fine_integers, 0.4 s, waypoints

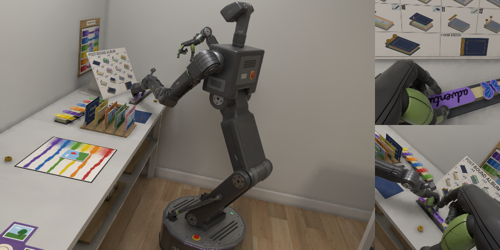R 488 -172 313, -10 27 -96, 55 82 17, 50, tips 15 2 124, 15 91 125, 6 44 74, -10 40 66, -21 39 60. L 669 12 38, 30 -56 -77, -88 -48 1, 12, tips 15 -28 124, 15 -65 125, 6 -44 74, -10 -40 66, -21 -39 60. Base. Camera -920 1601 727, 55 -75 -36, -76 -63 16
48773,-17188,31288,-8307,-28328,-3426,5040,1517,199,12444,1525,9105,12524,616,4371,7392,-976,4032,6592,-2150,3887,5986,66922,1235,3790,22891,-13587,8216,1157,1482,-2799,12395,1518,-6531,12530,609,-4381,7409,-978,-4044,6596,-2127,-3915,5983,0,0,0

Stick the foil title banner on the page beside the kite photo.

48751,-17166,31300,-8307,-28337,-3407,5015,1505,273,12466,1518,9194,12577,616,4374,7326,-980,4061,6572,-2132,3890,5995,67107,1346,3293,22912,-13575,8227,1122,1494,-3004,12402,1455,-6559,12540,601,-4367,7403,-982,-4029,6568,-2104,-3916,5989,-10,-15,-6
